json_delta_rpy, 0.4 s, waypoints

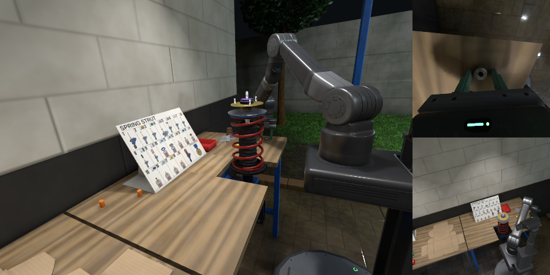R 413 -476 13, 0 0 -100, -98 -18 0, 46. Base. Camera 165 751 418, 47 -83 -30, -88 -47 -8

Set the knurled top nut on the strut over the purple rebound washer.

{"arm": {"position": {"x": 0.1, "y": -0.1, "z": 0.3}, "rotation": {"roll": -0.4, "pitch": 0.4, "yaw": -0.1}, "grip": 0.00}, "base": {"forward": 0.0, "left": 0.1, "turn_left": 0.0}}
